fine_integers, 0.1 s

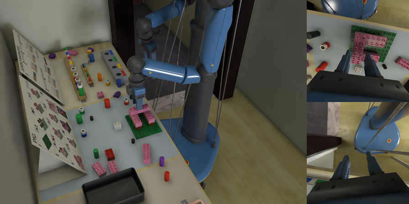R 75 -216 88, -19 -2 -98, -9 100 0, 46. L 358 56 91, 0 0 -100, 27 96 0, 38. Base. Camera 958 942 1056, -46 -59 -67, -79 61 0
7454,-21599,8826,1275,-29466,101,4623,35846,5647,9087,4320,31089,23,3814,0,0,0

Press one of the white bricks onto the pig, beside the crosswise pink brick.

7500,-21611,8792,1275,-29460,94,4623,40403,5283,9891,4916,31000,21,4515,1,-3,-1
